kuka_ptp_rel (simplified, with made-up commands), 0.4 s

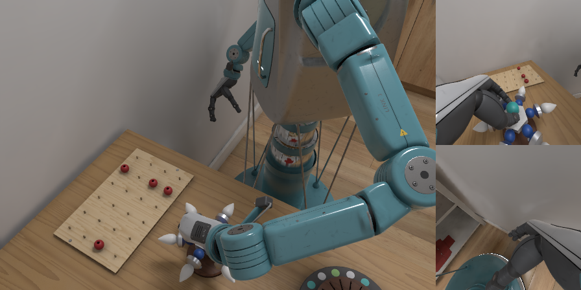R joints -18 26 -16 72 82 -28 3, 195 -227 562, -16 77 -61, 78 -28 -56, 96, tips 15 -12 123, 21 106 124, 4 106 125. L joints -33 60 31 97 109 -67 -38, 310 439 875, -20 -40 -89, -90 44 0, 12, tips 15 -28 124, 15 -66 125, 7 -45 63. Torso joints 317. Base. Camera 333 858 1598, -7 -67 -74, -99 10 0

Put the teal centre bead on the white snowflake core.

L: PTP_REL {A1 0.42, A2 0.68, A3 -1.14, A4 -0.45, A5 -0.52, A6 0.24, A7 0.47}
L: GRIP(0.0)
L: SET_thumb({thumb_x 0.0, thumb_y 1.0, thumb_z 0.0})
L: SET_index({index_x 0.0, index_y -1.0, index_z 0.0})
L: SET_middle({middle_x 0.0, middle_y 0.8, middle_z 4.5})
